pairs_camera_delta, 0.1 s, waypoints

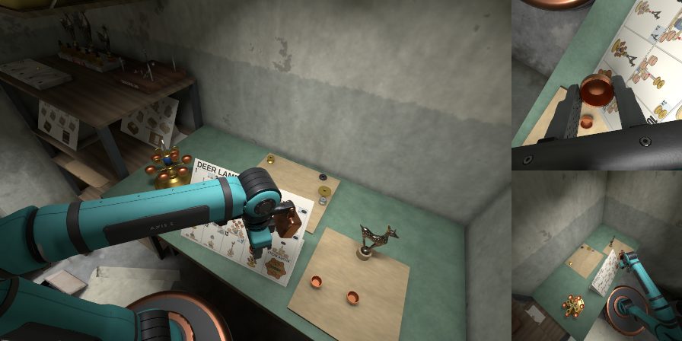R -1 211 673, -2 74 67, -28 -65 71, 35. Camera 805, 2 -74 -67

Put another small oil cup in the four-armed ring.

position x=-86 y=-77 z=+9 rotation rx=+0.4 ry=-0.3 rz=+0.3 grip=-11
